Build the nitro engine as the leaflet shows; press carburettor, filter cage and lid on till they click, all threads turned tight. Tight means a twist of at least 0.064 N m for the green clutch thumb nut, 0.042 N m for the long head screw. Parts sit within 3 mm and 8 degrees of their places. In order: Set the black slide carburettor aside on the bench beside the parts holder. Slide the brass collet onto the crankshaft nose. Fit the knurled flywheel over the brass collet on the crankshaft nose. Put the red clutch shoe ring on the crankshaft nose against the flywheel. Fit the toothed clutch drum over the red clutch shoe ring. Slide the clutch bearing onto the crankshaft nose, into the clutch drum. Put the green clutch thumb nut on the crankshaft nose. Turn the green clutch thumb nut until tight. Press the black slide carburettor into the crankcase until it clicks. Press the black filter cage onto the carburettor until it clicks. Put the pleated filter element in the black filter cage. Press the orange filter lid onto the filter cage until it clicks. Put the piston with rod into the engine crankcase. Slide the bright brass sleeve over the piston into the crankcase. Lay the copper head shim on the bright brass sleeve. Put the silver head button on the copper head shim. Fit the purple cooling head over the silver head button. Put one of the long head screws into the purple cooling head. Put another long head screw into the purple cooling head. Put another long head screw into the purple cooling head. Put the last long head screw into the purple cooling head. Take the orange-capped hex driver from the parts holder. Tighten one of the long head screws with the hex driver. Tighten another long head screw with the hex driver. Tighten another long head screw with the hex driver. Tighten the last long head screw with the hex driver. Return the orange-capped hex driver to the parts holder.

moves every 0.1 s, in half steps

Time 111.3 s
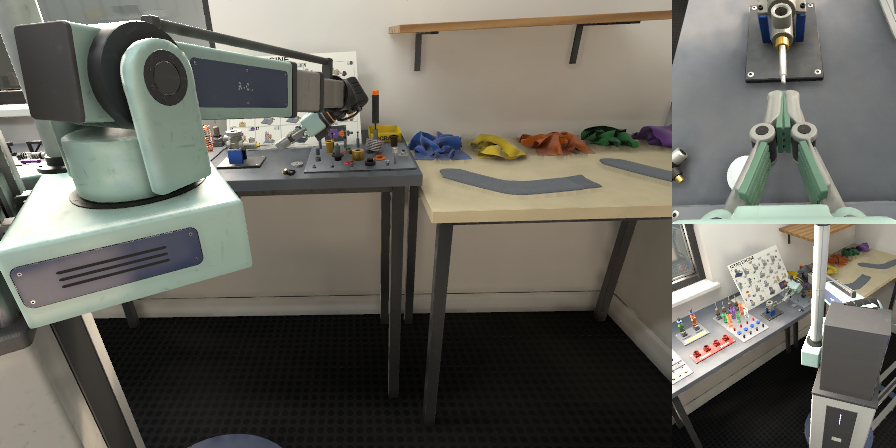C527 R461565515415553503503500600000e498531491

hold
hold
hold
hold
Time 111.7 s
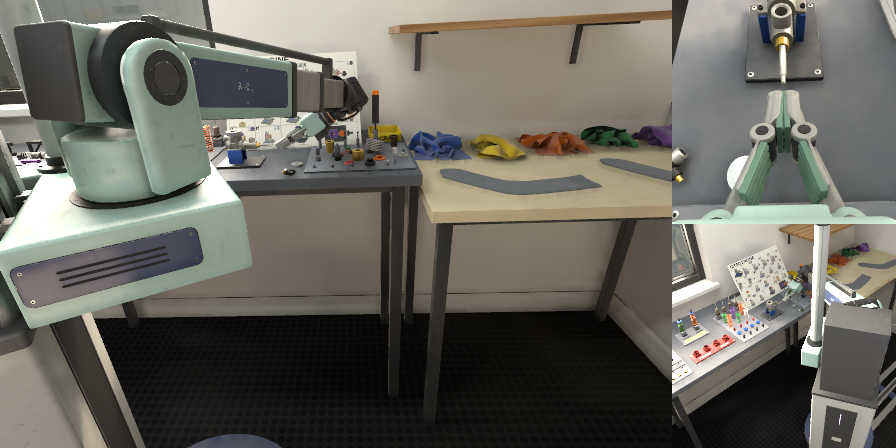C527 R461565515415553503503500600000e498531491

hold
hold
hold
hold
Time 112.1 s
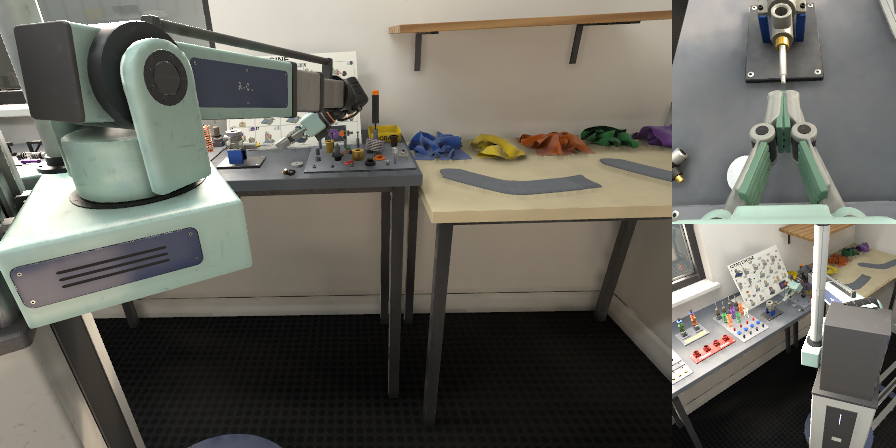C527 R461565515415553503503500600000e498531491

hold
R504498500500500498500
R508496497501500492500
R512492495504500478500
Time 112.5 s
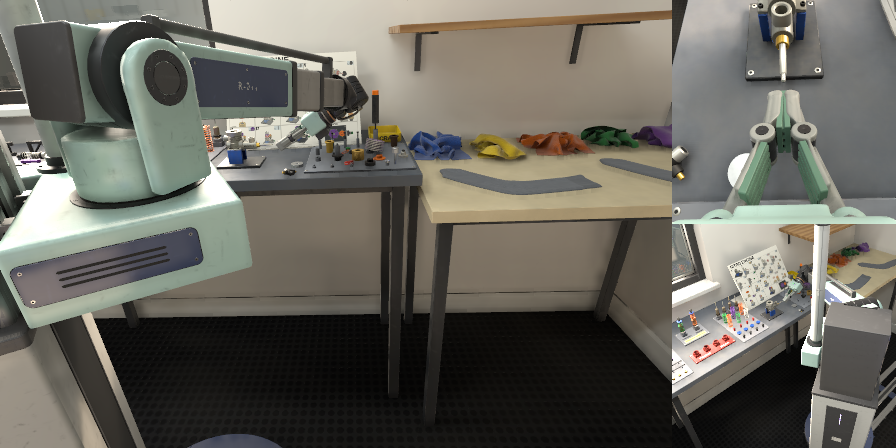C527 R462565515416555503503500600000e498530491

R515492491505500463500
R517492488507498445500
R517492486508498431540
R517492485509496423540
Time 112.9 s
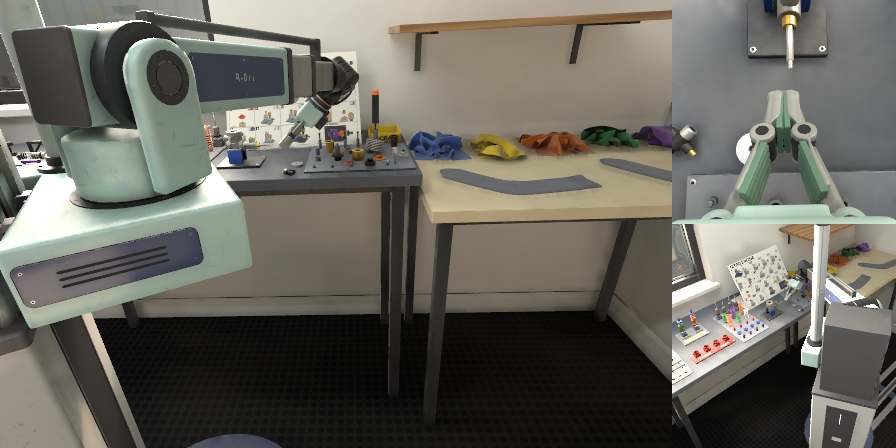C527 R464563513435576505502495600000e493520488

R517492483509496417540
R519492482509494415540
R518490480507494413521
R518490480505494413500
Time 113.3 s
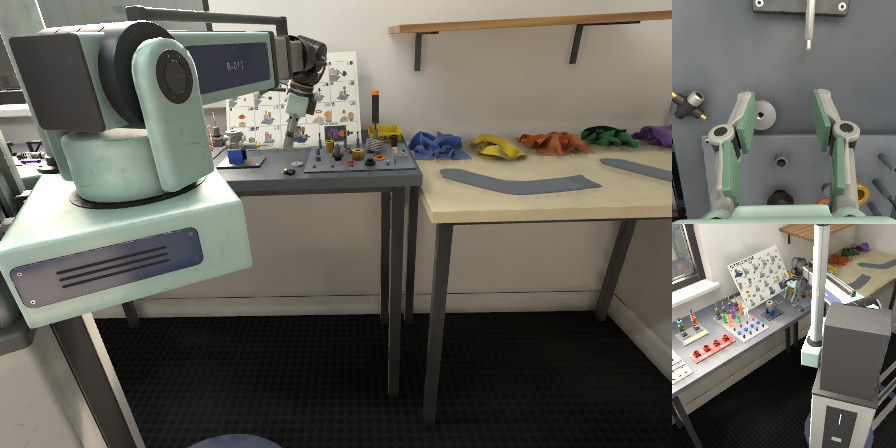C527 R467562510474596506496492600046e476509483

R519488482505494413500
R519488482503494413500
R519486482503494415500
R517490483501494418500
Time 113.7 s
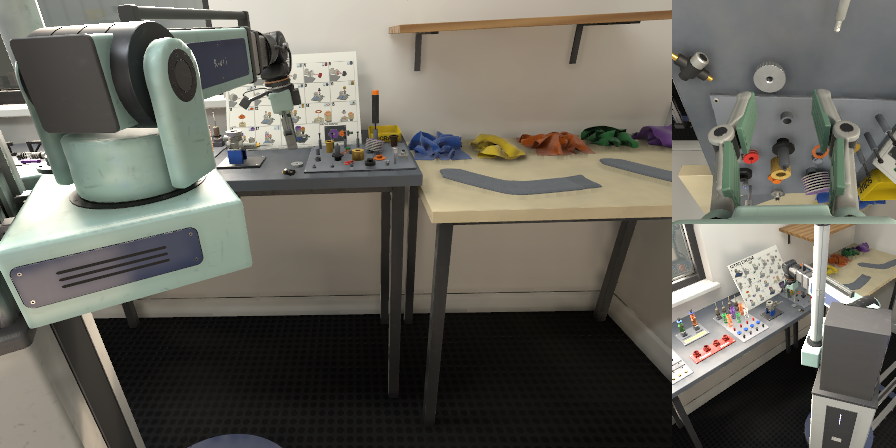C527 R470561507518598508489494599046e457505479

R515496485499494424500
R513506487499496438500
R509514491498496454500
R505520494500498472500
